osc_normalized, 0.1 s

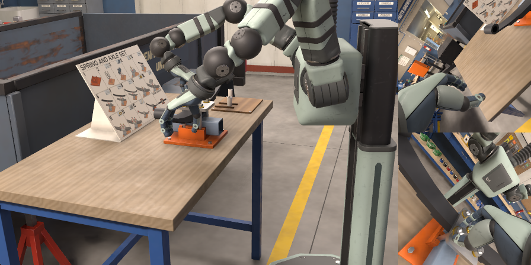R 476 -139 939, -4 1 -100, -95 32 4, 9, tips 13 23 104, 13 53 106, 6 37 62, -9 34 55. L 433 380 998, 0 -1 -100, -97 25 0, 40, tips 37 -22 103, 17 -75 105, 6 -75 107, -11 -74 102. Base. Camera 278 1467 1388, 10 -94 -34, -99 -10 -3

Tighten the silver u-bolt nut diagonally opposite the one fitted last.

[0.001, 0.001, -0.003, -0.001, 0.001, -0.021, 1.00, 0.010, 0.060, -0.036, 0.016, -0.054, -0.039, 0.000, 0.000, -0.006, 0.000, 0.000, -0.006, 0.000, 0.000, 0.000, 0.000, 0.000, 0.000, 0.01, 0.000, 0.000, 0.000, 0.000, 0.000, 0.000, 0.000, 0.000, 0.000, 0.000, 0.000, 0.000, 0.000, 0.000, 0.000]
